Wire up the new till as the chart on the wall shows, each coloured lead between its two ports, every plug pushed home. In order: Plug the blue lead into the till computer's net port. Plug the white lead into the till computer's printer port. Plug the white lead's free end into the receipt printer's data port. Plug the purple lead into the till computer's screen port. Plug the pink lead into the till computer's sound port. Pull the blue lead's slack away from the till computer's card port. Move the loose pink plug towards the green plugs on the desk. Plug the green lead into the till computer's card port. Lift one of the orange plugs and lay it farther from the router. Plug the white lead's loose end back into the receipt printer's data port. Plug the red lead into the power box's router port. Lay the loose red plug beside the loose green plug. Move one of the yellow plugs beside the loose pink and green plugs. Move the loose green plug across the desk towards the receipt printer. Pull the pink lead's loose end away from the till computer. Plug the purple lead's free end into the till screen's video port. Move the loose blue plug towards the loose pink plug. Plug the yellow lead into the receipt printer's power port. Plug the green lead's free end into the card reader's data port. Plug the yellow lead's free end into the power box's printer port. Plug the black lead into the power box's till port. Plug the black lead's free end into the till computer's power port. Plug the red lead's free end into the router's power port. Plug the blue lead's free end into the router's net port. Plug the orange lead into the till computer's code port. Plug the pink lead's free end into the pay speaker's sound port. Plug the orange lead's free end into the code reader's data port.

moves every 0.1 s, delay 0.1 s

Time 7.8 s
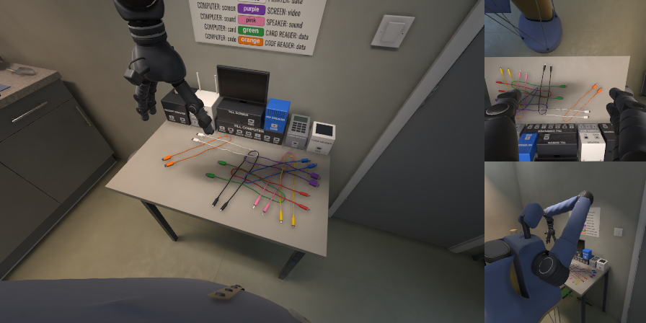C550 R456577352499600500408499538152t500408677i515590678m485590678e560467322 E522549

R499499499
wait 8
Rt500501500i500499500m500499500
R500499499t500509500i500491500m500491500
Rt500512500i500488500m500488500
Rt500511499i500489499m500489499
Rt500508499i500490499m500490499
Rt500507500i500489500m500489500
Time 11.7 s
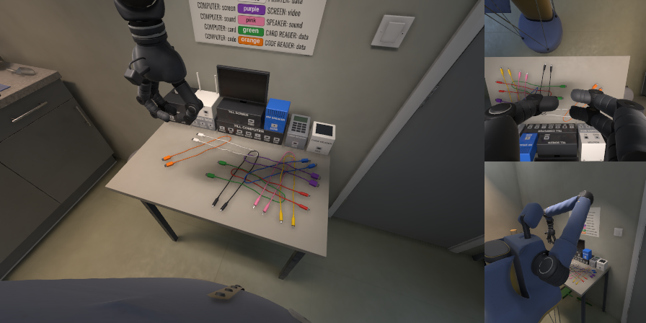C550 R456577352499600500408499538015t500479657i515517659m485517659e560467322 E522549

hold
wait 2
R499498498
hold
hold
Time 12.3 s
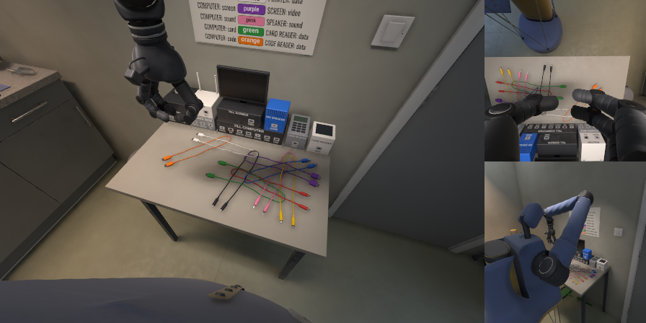C550 R456577352499600500408499538020t500478658i515520660m485520660e560467322 E522549

hold
R499497499
R499490499e500492501
R499481499e500483501
R499474499e501477500
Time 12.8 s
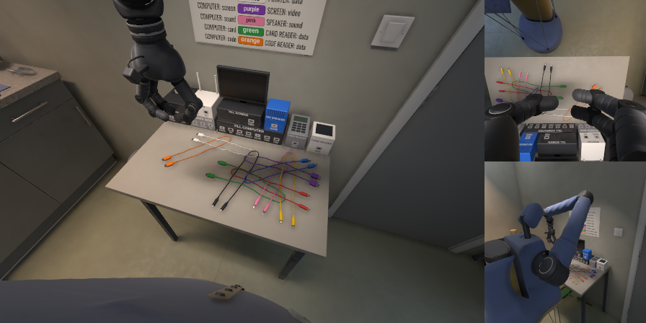C550 R456576352499600500408499538020t500478658i515520660m485520660e560465322 E522549

R499473498e501478499
R500475499e501479499
R500477499e501480500
R499480499e501482502
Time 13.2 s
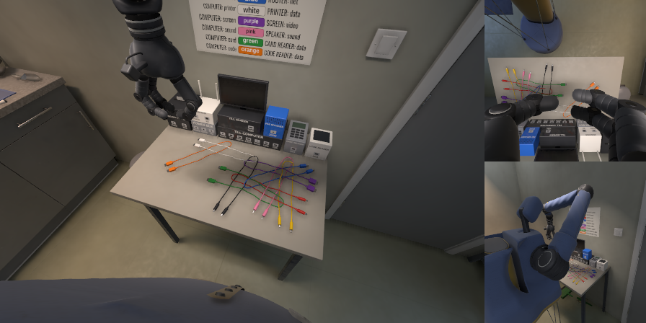C550 R456575352499600501408499538020t500478658i515520660m485520660e560465321 E522549

R499480499e500481502
R499482499e500481503
R499489498e500487503
hold
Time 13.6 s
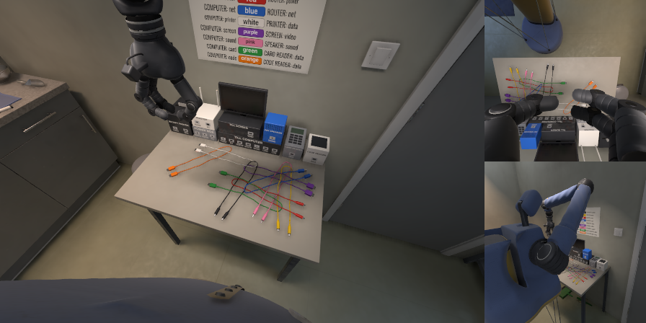C550 R456576352499600500408499538020t500478658i515520660m485520660e560466322 E522549

hold
R500499500
hold
hold
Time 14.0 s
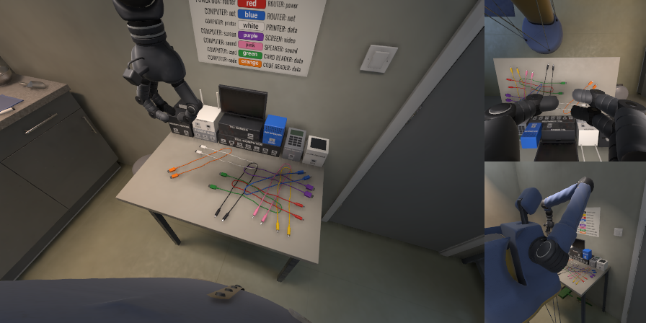C550 R456577352499600500408499538020t500478658i515520660m485520660e560467322 E522549

B500502500
B499506499
B498511498
B497517497
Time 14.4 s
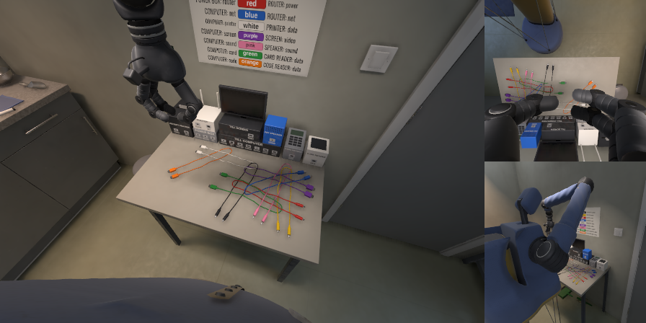C550 R456577352499600501408499538020t500478658i515520660m485520660e558467322 E522549

B496524496
B495530496
B495536495
B494541494
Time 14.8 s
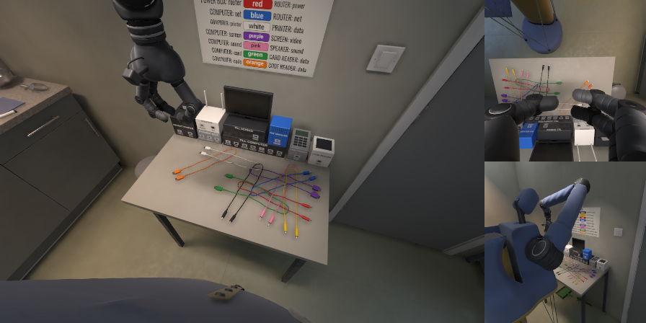C550 R455577352499600501408499538020t500478658i515520660m485520660e557467323 E522549

B493545493
B492550492
B491555492
B491559491
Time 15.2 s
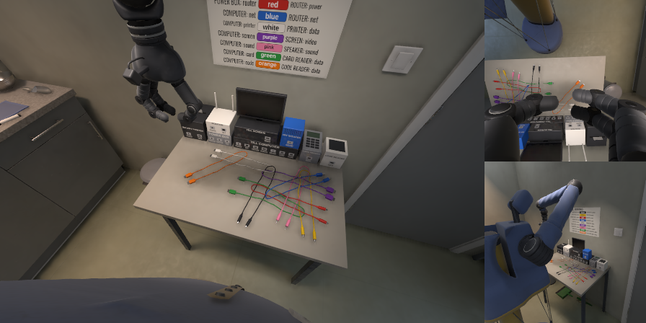C550 R456577352499600501408499538020t500478658i515520660m485520660e556467323 E522549

B491563490
B490567490
B489567490
B489569490
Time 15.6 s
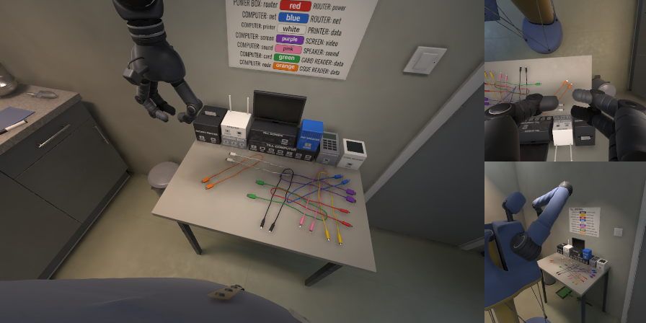C550 R456577352499600500408499538020t500478658i515520660m485520660e556467322 E522549

B489572489
B489574489
B489574489
B489575489
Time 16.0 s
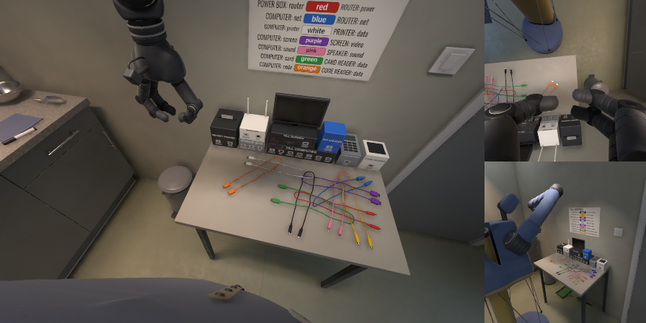C550 R456577352499600501408499538020t500478658i515520660m485520660e556467323 E522549

B489574489
B489573489
B489572489
B489570489
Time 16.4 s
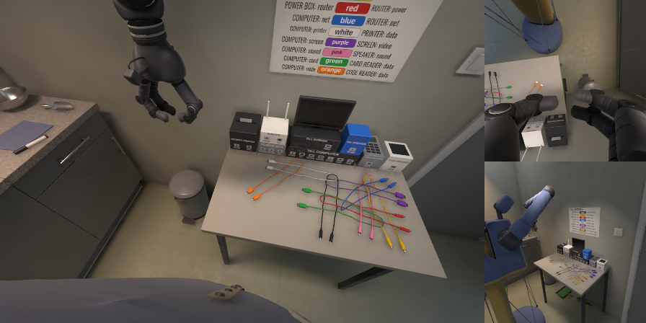C550 R456577352499600500408499538020t500478658i515520660m485520660e556467323 E522549

B490566490
B490564490
B491561491
B491558491
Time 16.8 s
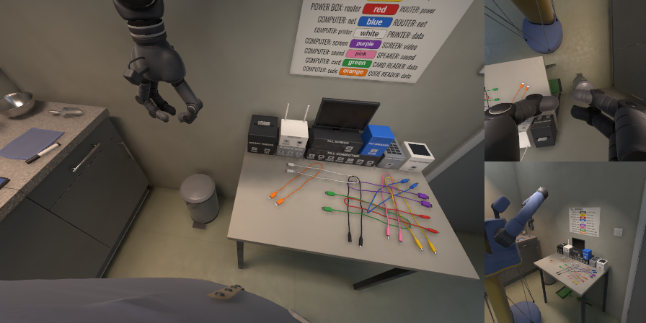C550 R456577352500600500408499538020t500478658i515520660m485520660e557467322 E522549

B492554492
B492549493
B493543494
B494538494
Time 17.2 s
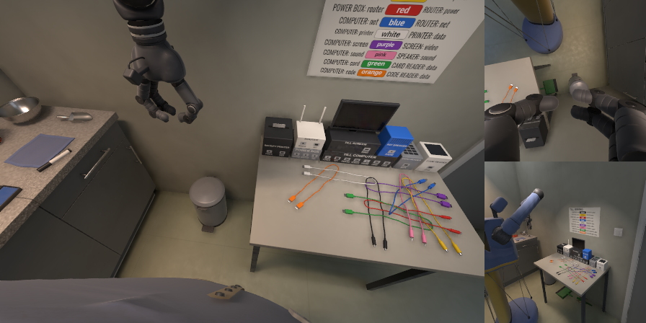C550 R456577352500600500408500538020t500478658i515520660m485520660e558467322 E522549

B495533495
B496528496
B497521497
B497515497
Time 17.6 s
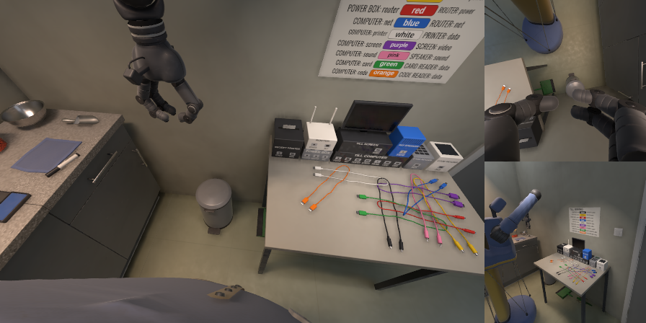C550 R456577352500600500408500538020t500478658i515520660m485520660e560467322 E522549

B498509498
hold
hold
hold
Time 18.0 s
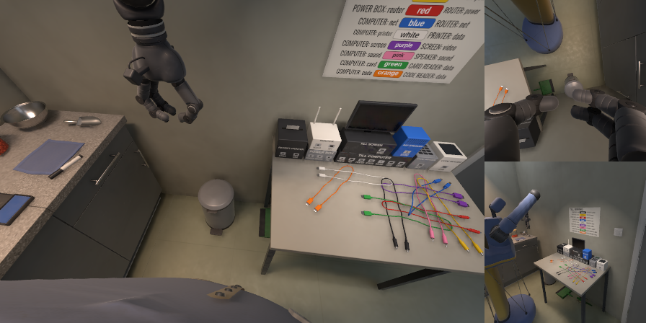C550 R456577352500600500408499538020t500478658i515520660m485520660e560467322 E522549

hold
hold
hold
E488495
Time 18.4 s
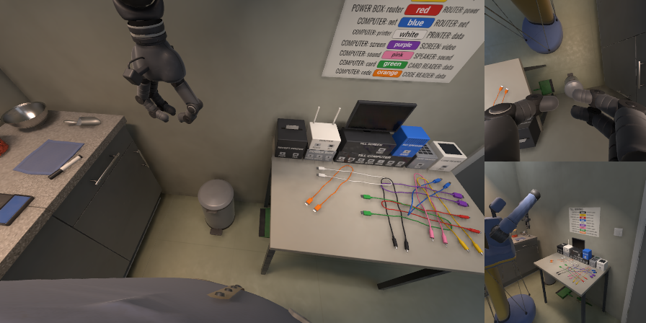C550 R456577352499600500408499538020t500478658i515520660m485520660e560467322 E522549

E461483
E427468
E397454
E383448
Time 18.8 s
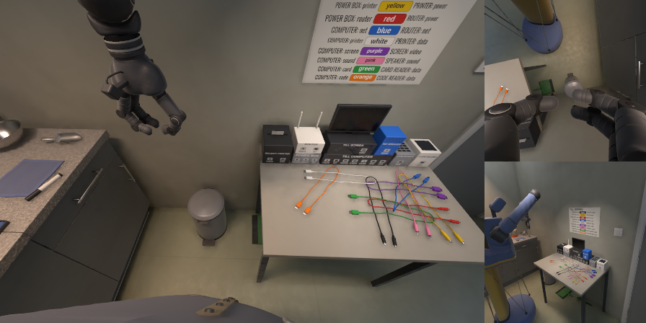C545 R435579342499600500402499521020t500478658i515520660m485520660e542468331 E512545

E387450
E411461
hold
hold
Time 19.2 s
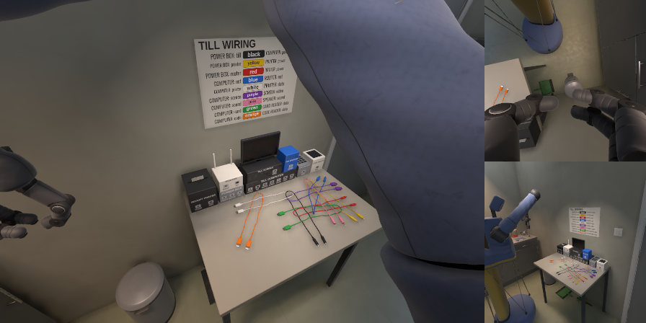C534 R392583302499600500403499477020t500478658i515520660m485520660e494473339 E486533

hold
hold
hold
hold
hold
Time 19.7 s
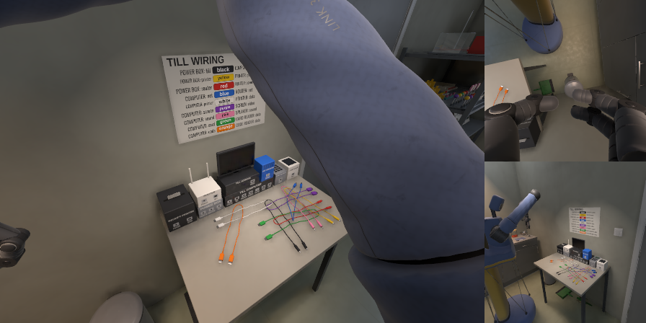C533 R389583296499600500404499472020t500478658i515520660m485520660e488473339 E483532

B499499501
B497493504
B494482510
B490471517
B485460523
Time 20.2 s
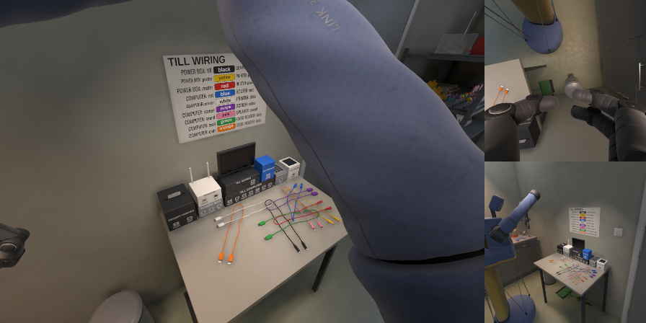C533 R389584296500600500404500472020t500478658i515520660m485520660e491473338 E483532

B482451528
B480444532
B479440535
B478437537
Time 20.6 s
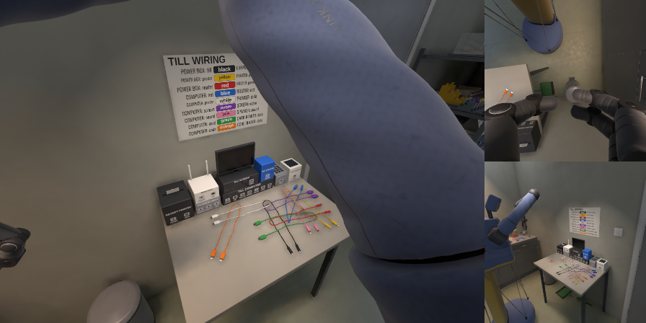C533 R389583296499600500404499472020t500478658i515520660m485520660e490473338 E483532

B478436537
B479440534
B480443532
B482450529
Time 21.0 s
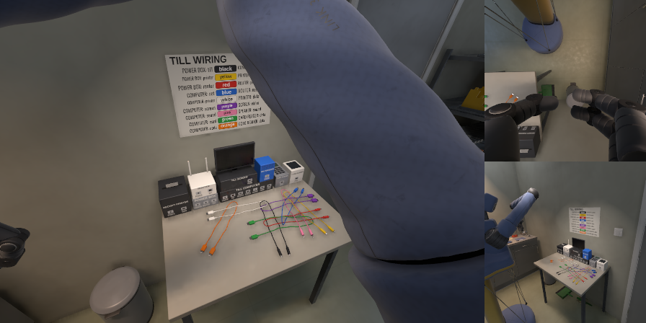C533 R388583297499600500404499472020t500478658i515520660m485520660e489473338 E483532

B485459524
B489470517
B493481510
hold
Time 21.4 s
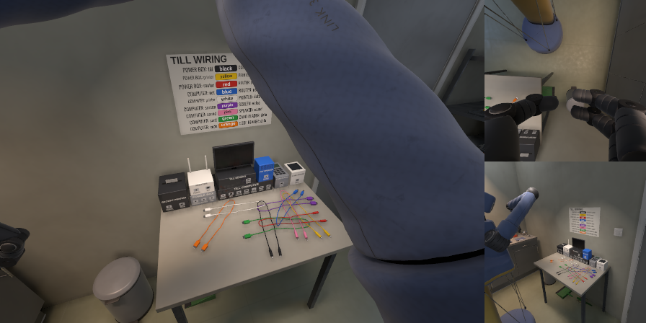C533 R388583297499600500404499472020t500478658i515520660m485520660e486473338 E483532

hold
hold
hold
hold
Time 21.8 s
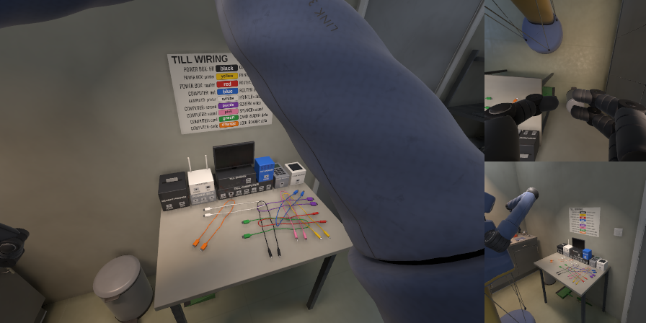C533 R388584296499600500404499472020t500478658i515520660m485520660e489473338 E483532

R501499498
R500505498e499507501
R500514499e500516501
R500522499e500523501
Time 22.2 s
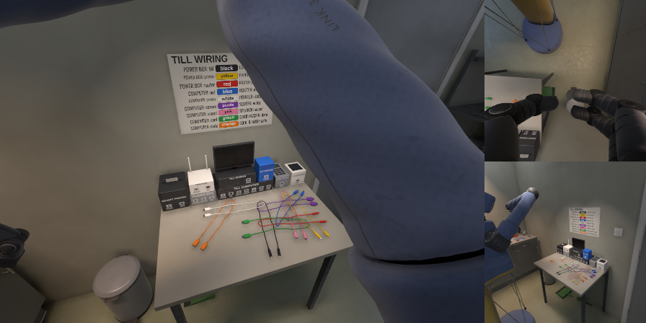C533 R388584296499600500404499472020t500478658i515520660m485520660e488475339 E483532

R500525499e499525502
R500524499e499524503
R500521499e499523502
R500514499e502519499
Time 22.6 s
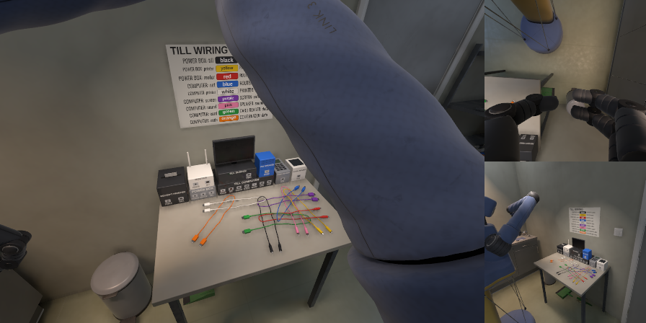C533 R388585296499600500404499472020t500478658i515520660m485520660e488475339 E483532

R501506498
hold
R500498499
hold
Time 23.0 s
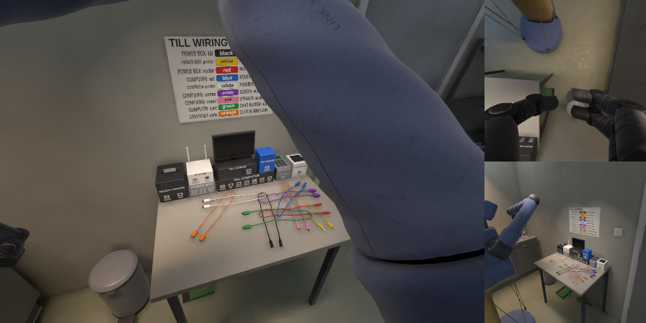C533 R388583296499600500404499472020t500478658i515520660m485520660e488473339 E483532

hold
R504501502
R510503506500501500500t500501500
R520506515501503500500
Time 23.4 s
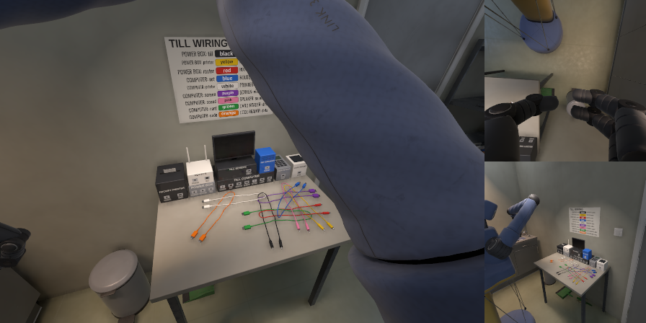C533 R390584297499600500404499472020t500478658i515520660m485520660e490474340 E483532

R529508523501504500500
R538511531501504500500e536506525
R543514535501505500500e542506527
R545514536502506500500e544507527
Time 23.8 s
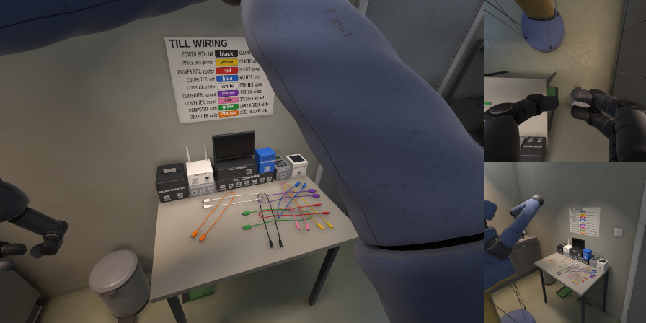C533 R403588308499600501403499477019t500479658i515520660m485520660e504476350 E483532

R544514536502506500500e544508525
R544515536502505500500e545510523
R544515536502505499500e545510521
R544514536502506499500e546510519
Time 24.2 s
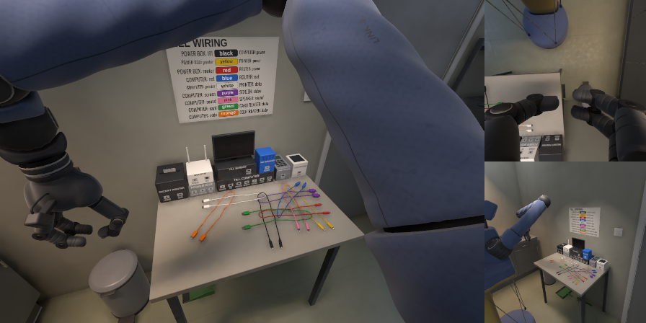C533 R422595324498600504401499485019t500479658i515520660m485520660e523479360 E483532

R543514536501506499500e545510517
R543515536502505500500e547511515
R544515536502505500500e547512513
R543514536502506499500e546513512
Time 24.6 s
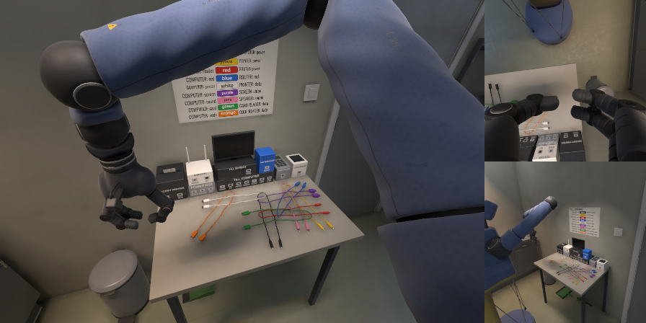C533 R440602340498600506400499493019t500479658i515520660m485520660e543484366 E483532

R543514536502506499500e546513510
R543515536502506499500e546512507
R544514535502505499500e543498496
R543513535502505499500e542495493
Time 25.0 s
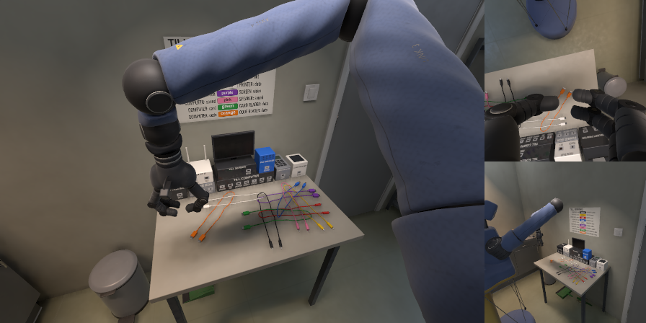C533 R459608355499600507400499502019t500479658i515520660m485520660e562487367 E483532

R543513536502506500500e544504497
R542514536502506500500e545515502
R544515537502505499500e543517501
R543514536502505499500e541517499
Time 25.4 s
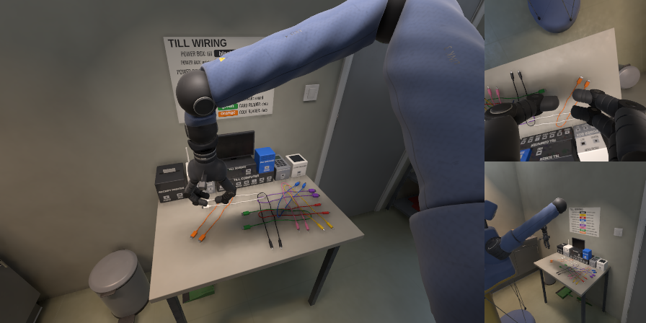C533 R478615371500600509401499510019t500479658i515520660m485520660e581491366 E483532

R543514536502506499500e540517498
R543514535502506499500e538517498
R544514536503505499500e538518497
R543514536503505499500e536519496
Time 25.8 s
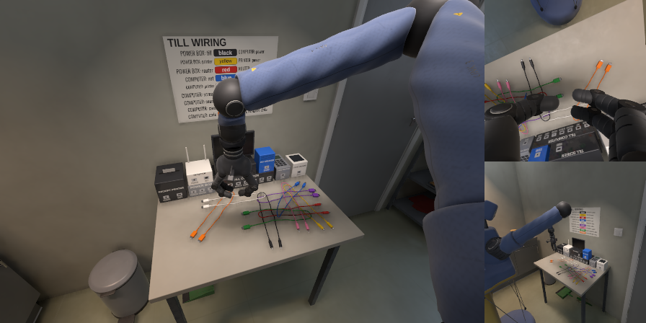C533 R497621387501599511402499518019t500479658i515520660m485520660e597498365 E483532

R543514536502506499500e534518495
R543514537502506499500e534524496
R543514537502505499500
R543515536502505499500
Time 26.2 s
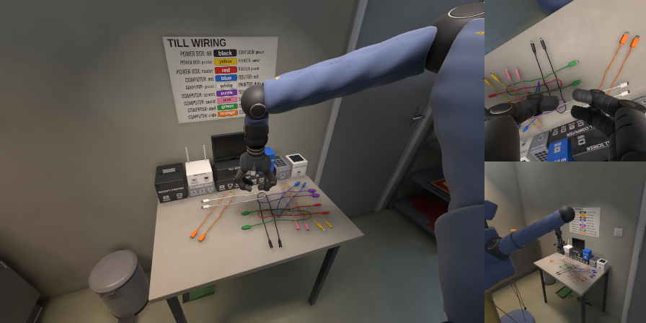C533 R515628402503599512403500526019t500479658i515520660m485520660e611506362 E483532

R544514536503506499500
R543513536503506499500e523517494
R543513536503506499500e520514494
R542513537503505499500e518515495
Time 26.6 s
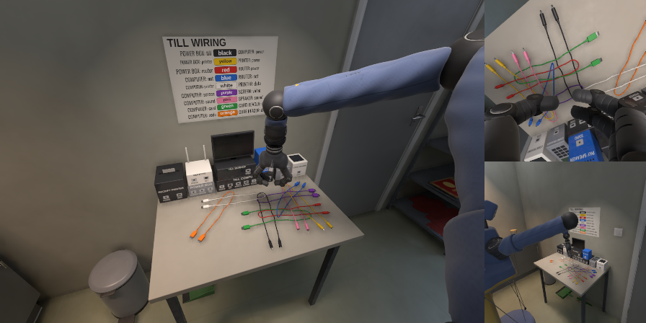C533 R535635418505599514406500534019t500479658i515520660m485520660e621513359 E483532

R542514536502505499500e516516496
R543514537502506499500e513516497
R543513537502506499500e511515498
R542513537503505499500e512520499
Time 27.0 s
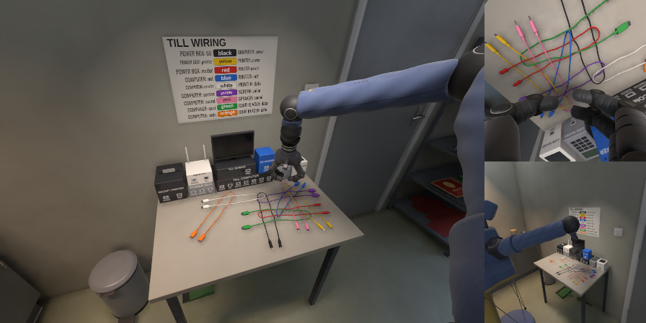C533 R553641434507599515409500541019t500479658i515520660m485520660e627519357 E483532

R543513537503505499500
R542514535502505499500e509526502
R539512534502505499500e507527503
R533510529502505499500
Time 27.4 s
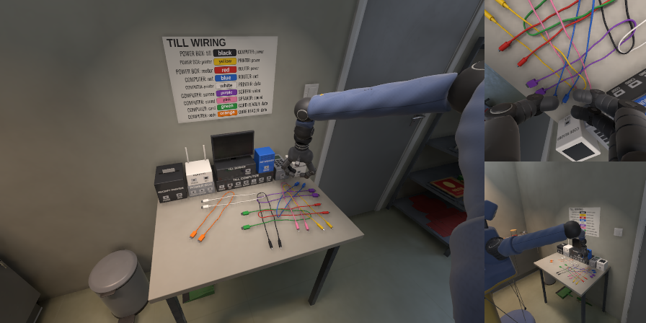C533 R572648449509598516412500548019t500479658i515520660m485520660e631528358 E483532

R525507523502504499500
R516504514502502499500
R508501507502501499500
R502498502
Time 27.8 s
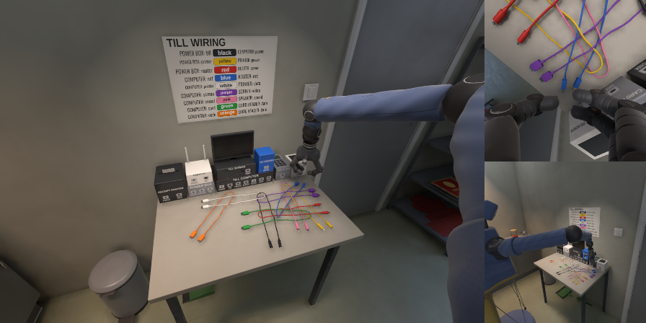C533 R583652458510598517414500552019t500479658i515520660m485520660e631532358 E483532

hold
hold
R499499499
hold
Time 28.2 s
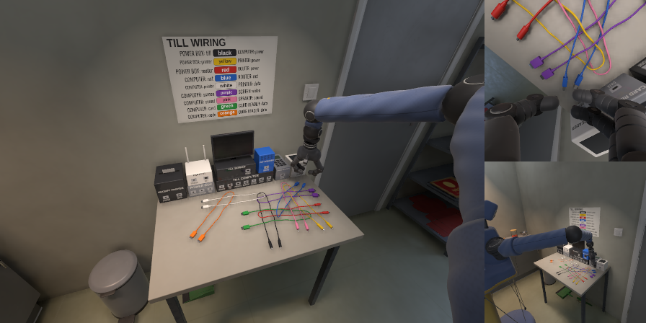C533 R583652458511598518415500552019t500479658i515520660m485520660e631532358 E483532

R499498499
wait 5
R499497499
hold
hold
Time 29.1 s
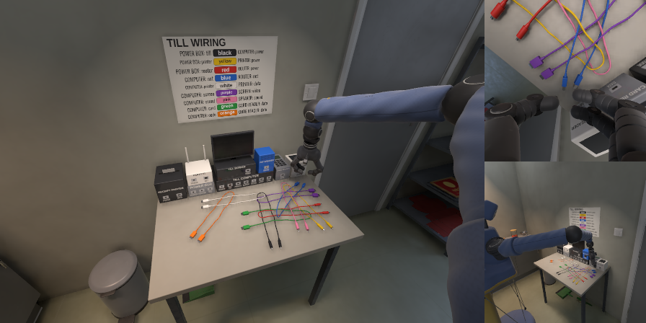C533 R583651459511598518415500552019t500479658i515520660m485520660e631532358 E483532

hold
R499503499500501503500
R498510501501502505500
R499520503501503509500e514529496
R499526504501504512500e518535493
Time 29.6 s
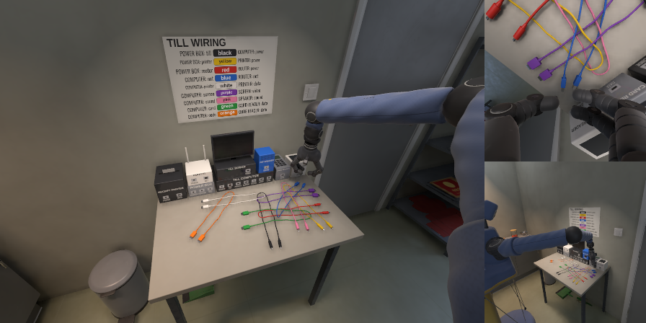C533 R582655459507598518416496553019t500479658i515520660m485520660e634537357 E483532

R500528503502503511500
R498522502502502508500
R498513500501501505500
R499506499
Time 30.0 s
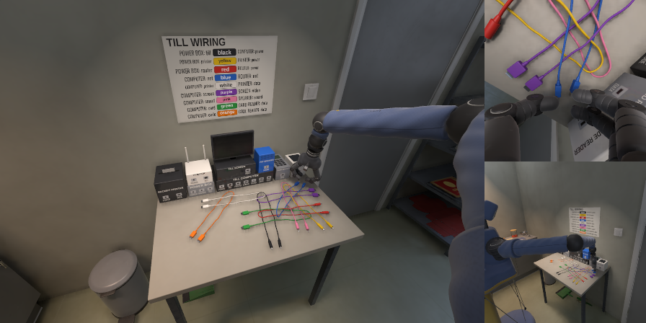C533 R581665461494598519419484557019t500479658i515520660m485520660e638545355 E483532

R499501499501500501500
hold
hold
hold
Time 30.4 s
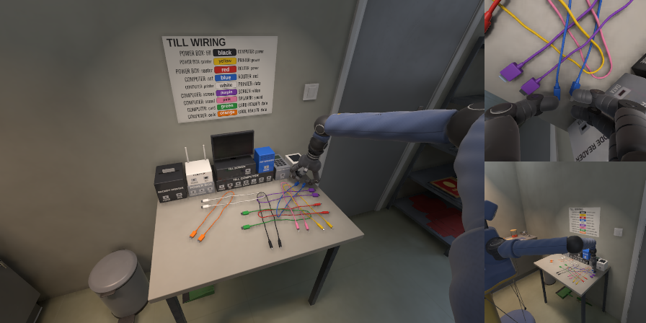C533 R582667461493598520420483557019t500479658i515520660m485520660e639546355 E483532

R499499498
R499500498
R500501499
R500501499
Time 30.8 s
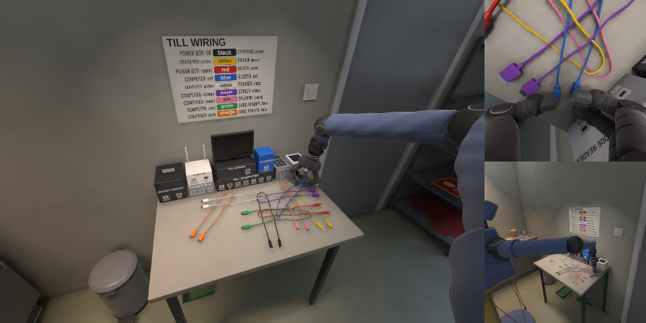C533 R582667461493598520420483557019t500479658i515520660m485520660e639546355 E483532

R499501499
R499500499
R499500499
R499500498
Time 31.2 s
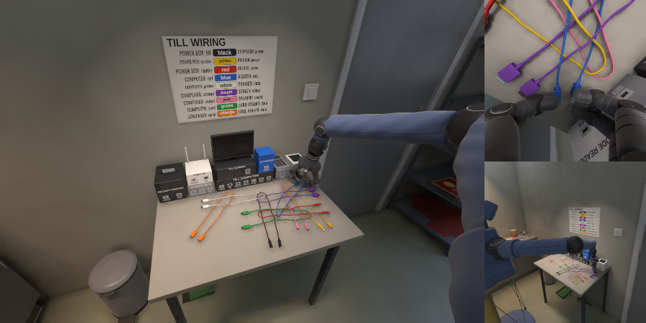C533 R582668461493598520420483557019t500479658i515520660m485520660e639547355 E483532

R499501498
R500501499
R500501499
hold
